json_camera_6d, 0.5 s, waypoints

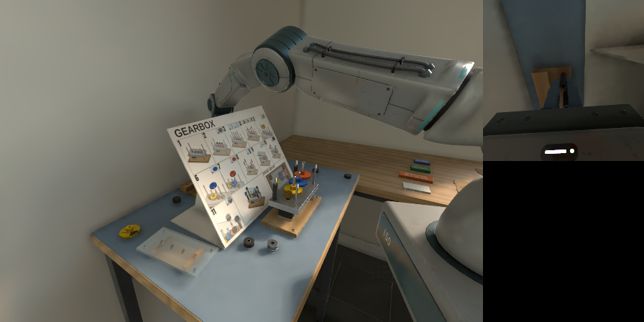R -70 15 842, 1 93 37, 83 20 -53, 12. Base. Camera 1231, -1 -93 -37
{"arm": {"position": [-0.070, 0.015, 0.842], "rotation": [0.564, -0.308, 0.767, 0.826, 0.201, -0.527], "gripper": 0.012}, "base": [0.000, 0.000, 0.000]}

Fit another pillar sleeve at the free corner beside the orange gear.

{"arm": {"position": [-0.071, -0.020, 0.827], "rotation": [0.564, -0.308, 0.766, 0.826, 0.201, -0.527], "gripper": 0.000}, "base": [0.000, 0.000, 0.000]}
